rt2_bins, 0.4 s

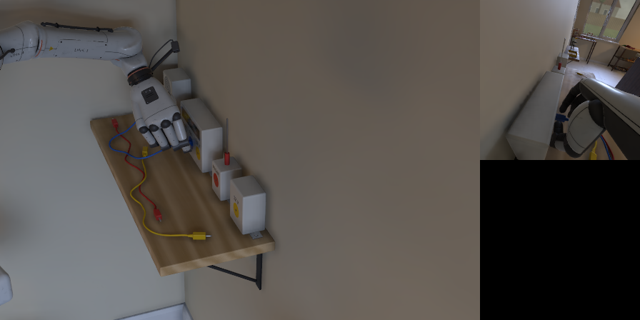R 676 -133 34, 34 -21 -92, -45 -89 4, 11, tips 24 43 155, 25 90 157, 9 61 102, -14 59 88, -31 56 80. Base. Camera -364 -1525 1050, 56 64 -52, 76 -65 1

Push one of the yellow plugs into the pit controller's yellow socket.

0 126 128 128 128 128 128 236 128 128 128 128 128 128 128 128 129 128 128 131 127 129 130 128 128 128
